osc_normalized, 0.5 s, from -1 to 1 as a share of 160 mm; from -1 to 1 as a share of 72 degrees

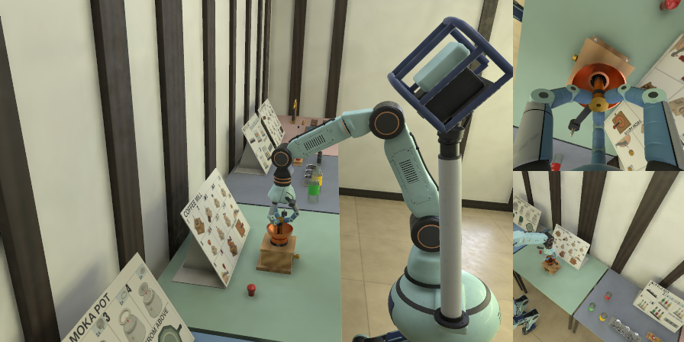R 450 31 168, 0 0 -100, 98 19 0, 20, tips 0 -18 131, 16 8 131, -15 9 131. Base. Camera 74 1262 855, 33 -87 -36, -93 -37 3

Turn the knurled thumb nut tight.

[-0.002, -0.001, -0.004, -0.002, 0.003, -0.775, 0.93, 0.000, 0.000, 0.000, 0.000, 0.000, 0.000, 0.000, 0.000, 0.000, 0.000, 0.000, 0.000]
